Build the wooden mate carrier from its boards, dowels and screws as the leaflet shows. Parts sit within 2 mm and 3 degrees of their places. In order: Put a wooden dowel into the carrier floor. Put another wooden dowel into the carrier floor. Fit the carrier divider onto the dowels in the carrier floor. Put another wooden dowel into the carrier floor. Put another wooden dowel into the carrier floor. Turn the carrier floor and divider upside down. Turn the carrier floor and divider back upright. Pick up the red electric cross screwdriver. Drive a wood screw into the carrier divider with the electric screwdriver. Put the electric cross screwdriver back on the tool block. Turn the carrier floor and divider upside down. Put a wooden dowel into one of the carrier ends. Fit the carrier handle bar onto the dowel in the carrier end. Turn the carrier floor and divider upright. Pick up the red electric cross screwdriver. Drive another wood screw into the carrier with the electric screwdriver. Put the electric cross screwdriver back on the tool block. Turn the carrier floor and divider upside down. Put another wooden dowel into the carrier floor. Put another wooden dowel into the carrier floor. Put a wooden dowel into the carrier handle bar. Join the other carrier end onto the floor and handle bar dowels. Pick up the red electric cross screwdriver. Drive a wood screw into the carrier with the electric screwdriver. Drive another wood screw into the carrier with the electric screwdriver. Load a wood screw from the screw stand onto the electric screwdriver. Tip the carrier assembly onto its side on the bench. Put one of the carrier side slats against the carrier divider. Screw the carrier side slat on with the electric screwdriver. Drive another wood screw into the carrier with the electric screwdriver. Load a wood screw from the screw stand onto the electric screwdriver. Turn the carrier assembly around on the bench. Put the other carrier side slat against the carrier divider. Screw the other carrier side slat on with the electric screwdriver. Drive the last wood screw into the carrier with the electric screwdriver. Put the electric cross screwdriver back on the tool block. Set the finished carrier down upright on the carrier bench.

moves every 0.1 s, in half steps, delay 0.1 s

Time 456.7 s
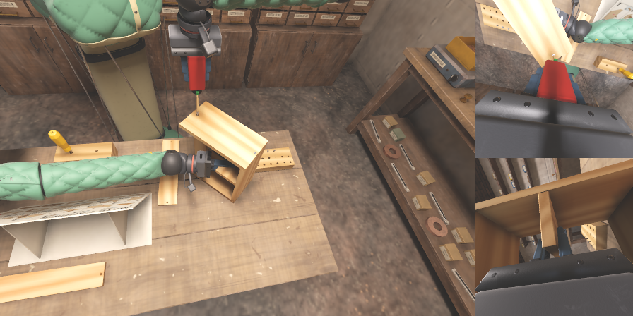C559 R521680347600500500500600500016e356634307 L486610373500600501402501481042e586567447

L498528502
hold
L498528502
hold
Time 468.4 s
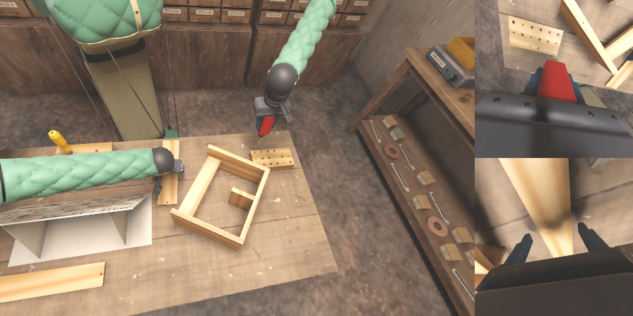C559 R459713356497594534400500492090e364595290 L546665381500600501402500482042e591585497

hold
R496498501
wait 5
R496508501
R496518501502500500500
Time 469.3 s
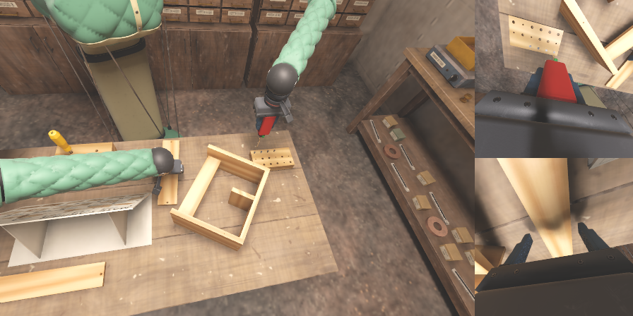C559 R459713356497594534400500492090e364595290 L546665381500600501402500482042e591585497

R496524501
R496522501
R496514501
R498504500500500500500
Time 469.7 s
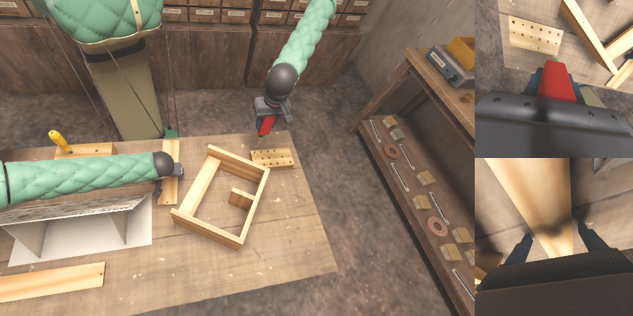C559 R459718356497594535400500492090e364598291 L546665381500600501402500482042e591585497

R498498500
hold
R496496501500500500460
R496498501500500500460
R498498500500500500460
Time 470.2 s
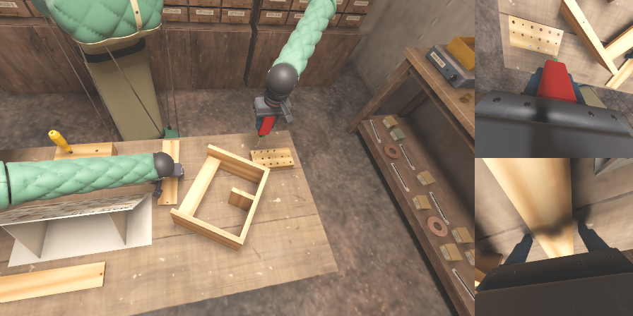C559 R459718356497594535400500491090e364598291 L546665381500600501402500482042e591585497

R498498500500500500460
R498498500500500500460
R498498500500500500490
R498498502500500500490
R496498503500500500490
hold
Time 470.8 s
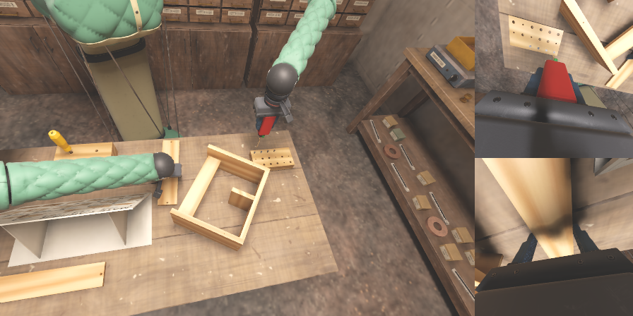C559 R459718356497594535400500491069e364599291 L546665381500600501402500482042e591585497

hold
R498498500
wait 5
L496514501
L496532501
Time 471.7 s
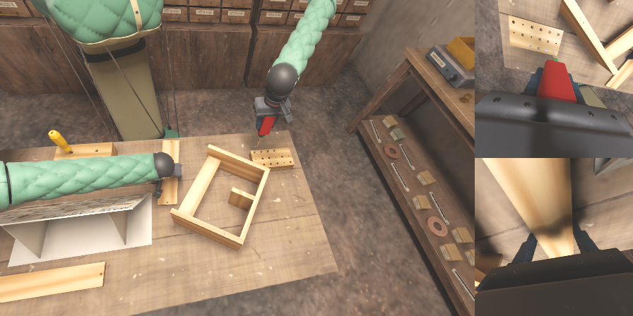C559 R459718355497594535400500491069e364599291 L546666381500600501402500482042e591586497

L496538501
L496528499
L496512501
hold
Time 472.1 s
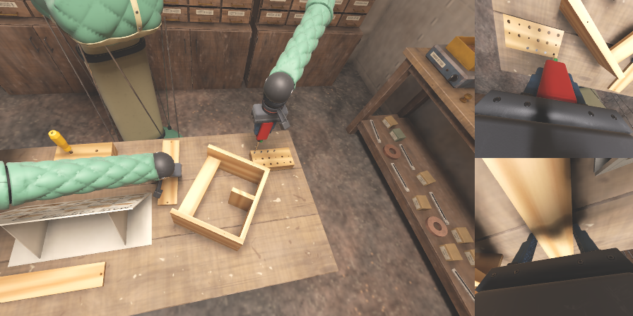C559 R459718355497594535400500491069e364598291 L546673381500600501402500482042e590589496

hold
hold
L496496501
hold
hold
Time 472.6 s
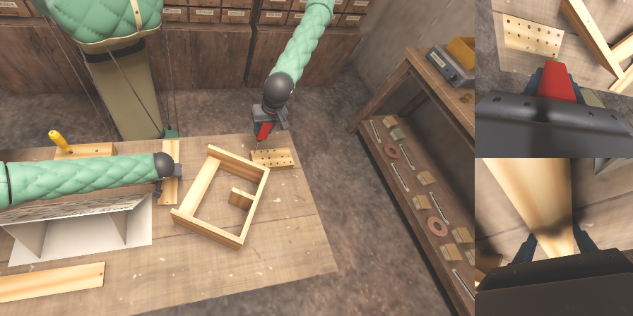C559 R459718355497594535400500491069e364599291 L545673381500600501402500482042e590589496

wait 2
L496496499
L496500499
L496502501
L498504500
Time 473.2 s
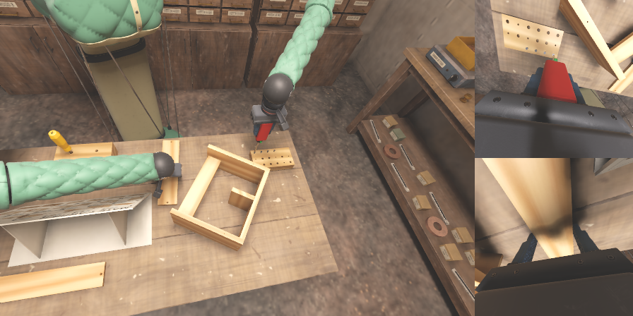C559 R459718355497594535400500491069e364598291 L545674381500600501402500482042e590589495

L498502500
L498506500
L496508503
L496510503
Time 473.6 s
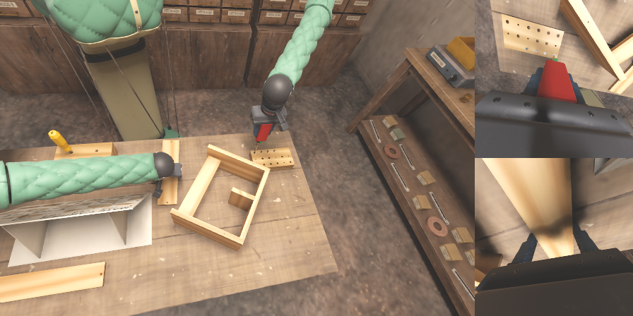C559 R459718356497594535400500491069e364599291 L545674381501600501402501482042e590590495

hold
L498508502
hold
hold
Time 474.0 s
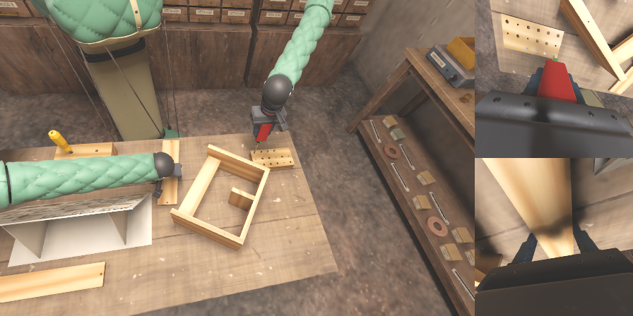C559 R459718356497594535400500491069e364599291 L545674381500600500402500482042e590590495

hold
hold
hold
hold
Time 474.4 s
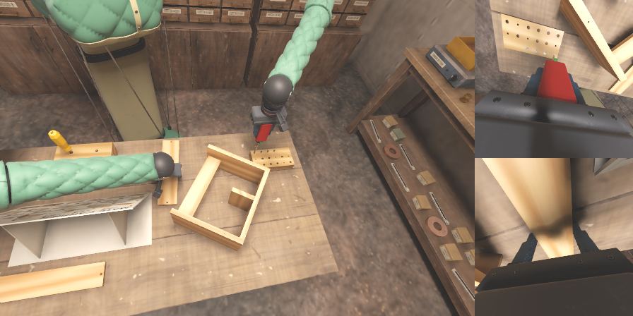C559 R459718355497594535400500492069e364599291 L545674381500600501402500482042e590590495

hold
R498480500
R498460500e499478494
R502426502e496458488
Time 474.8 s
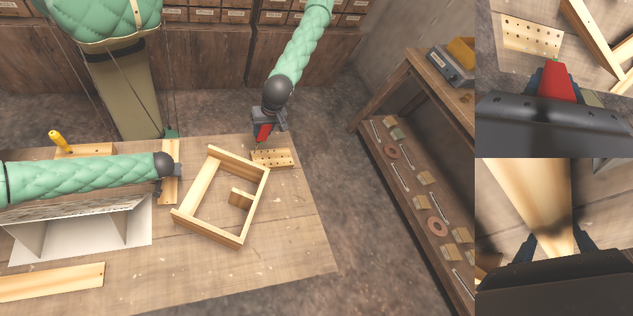C559 R459715356497594535400500492069e364597290 L545674381500600501402500482042e590590495

R508398501e498444486
R532382497e510442486
R557382489e529446490
R585402473500500500500e556458496
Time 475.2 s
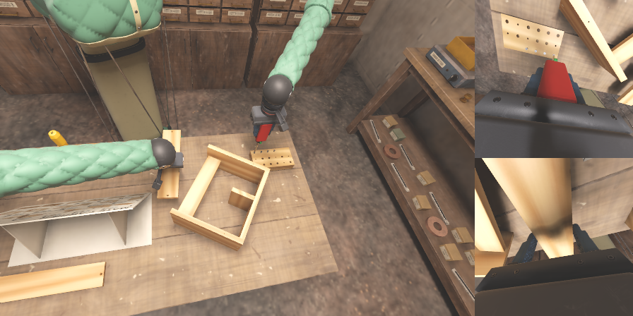C559 R465693355497594534400500492069e365584287 L545674381500600501402501482042e590590495

R605424458500504500500e569470500
R617444444500512500500e571482503
R618458436498522500500e570492508
R621464427498534498500e568498510
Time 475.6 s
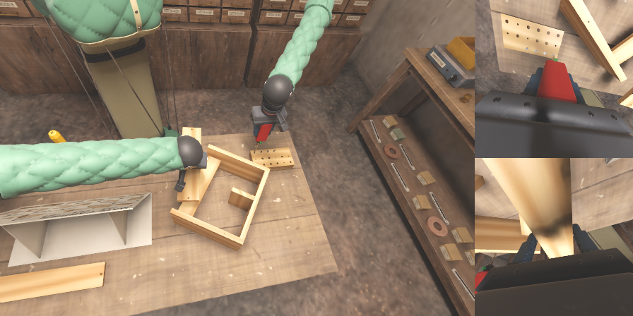C559 R489681344499594534400499500069e379579288 L546674381500600501402500482042e590590495

R615474428498540498500e567504512
R614480424500542498500e567508514
R606484425500540498500e565512516 L496504501
R593492431500534498500e559516517 L496488503
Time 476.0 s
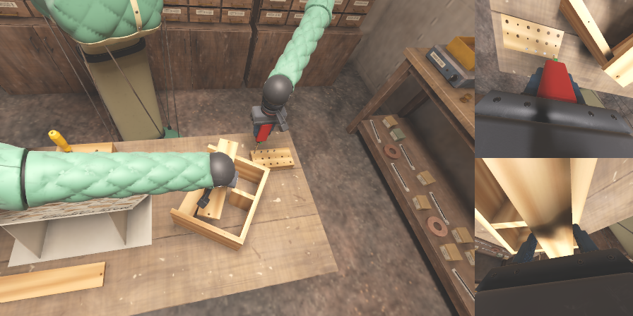C559 R513677328509594533404499528069e391579290 L545674381500600501402500482042e590590495

R571502445500524498500e555522518 L496464503
R545514461500514498500 L496428501
R521524481 L493400497
R503530491 L489388481e509460476
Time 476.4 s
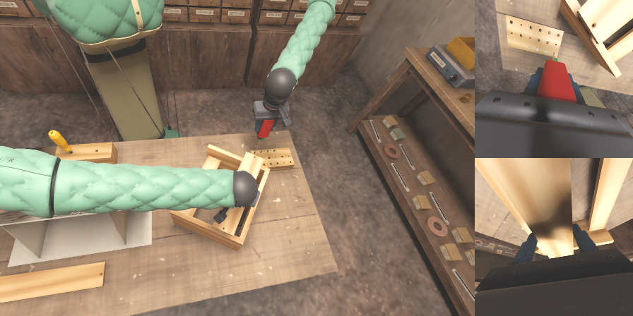C559 R524680320513594532408500538069e398582293 L546663381500600501402500482042e591586497

R496526499 L484384462
R494518501 L481384440
L479392430
L479400426
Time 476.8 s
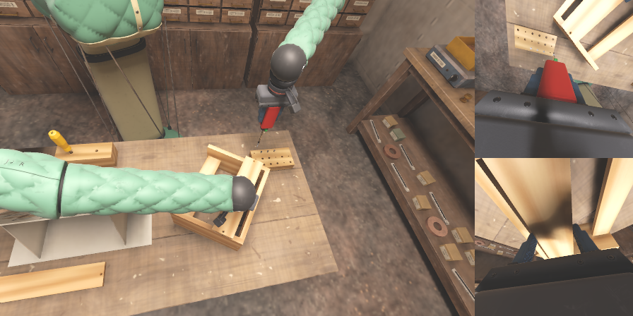C559 R524684320513594532408500539069e398584293 L543641370500600501402500482042e592578486

R498496500 L479414430
L481436440e495484426
L483458452e495488440
L487490468
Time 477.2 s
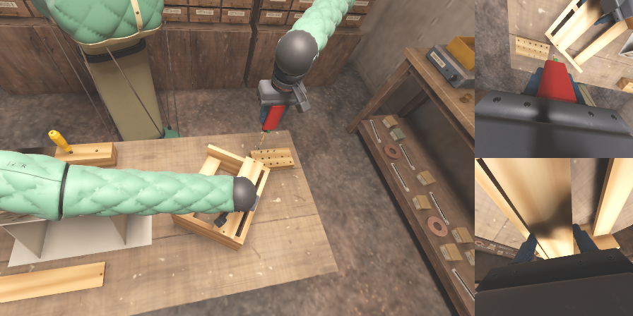C559 R524684320513594532408500538069e399584293 L540628358500600501402500482042e592574473

L491516479
R498496500 L494528489
L495526497
L496512501
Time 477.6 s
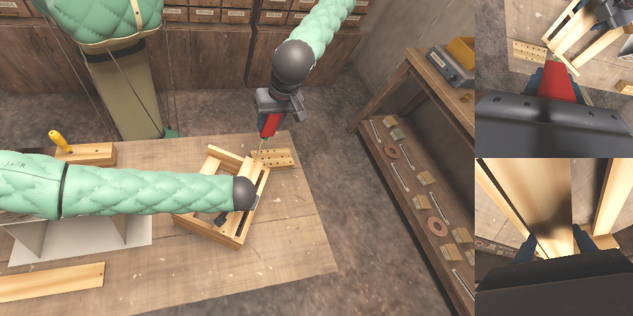C559 R524684320513594532408500538069e399584293 L539633355500600501402500482042e591576469

L496502503
hold
hold
hold
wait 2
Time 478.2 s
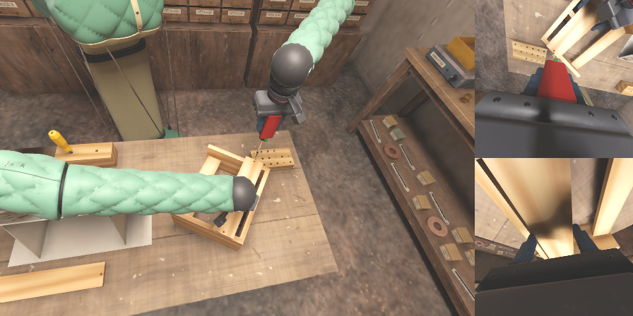C559 R524684320513594532408500538069e398584293 L539634355500600501402500482042e591577470

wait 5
L496494501
hold
hold
R498498500
R500502500
R500504500500498500500
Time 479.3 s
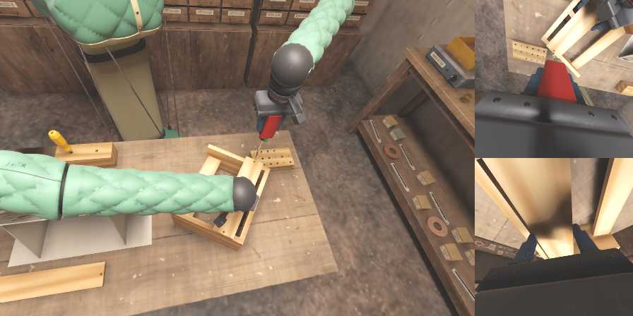C559 R524684319513594532408500538069e399585293 L539634355500600501402500482042e591577470

R498504500
R498506500
R498508500
R496510501
